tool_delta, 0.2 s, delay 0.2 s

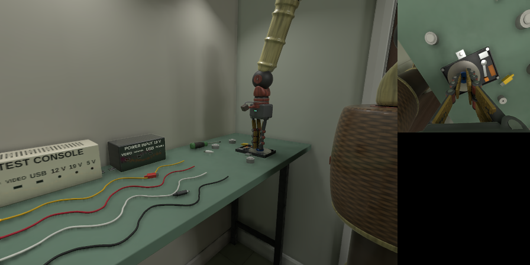R 262 222 823, -1 100 1, -37 -1 93, 14. Camera 1083, 0 19 98, 100 2 0

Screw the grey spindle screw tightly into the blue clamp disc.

R497494501501500397500
